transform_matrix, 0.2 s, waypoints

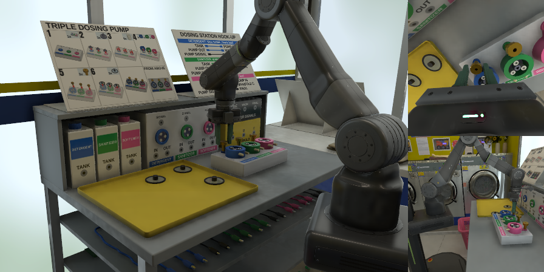R 538 -330 97, 0 0 -100, -72 -70 0, 34. Base. Camera 93 826 418, 40 -88 -24, -91 -42 1
matrix: 0.696 -0.718 -0.001 0.538 -0.718 -0.696 0.005 -0.330 -0.004 -0.003 -1.000 0.097; gripper: 0.034
base: 0.000 0.000 0.000

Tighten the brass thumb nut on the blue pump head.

matrix: 0.695 -0.719 -0.001 0.538 -0.719 -0.695 0.005 -0.330 -0.004 -0.003 -1.000 0.097; gripper: 0.019
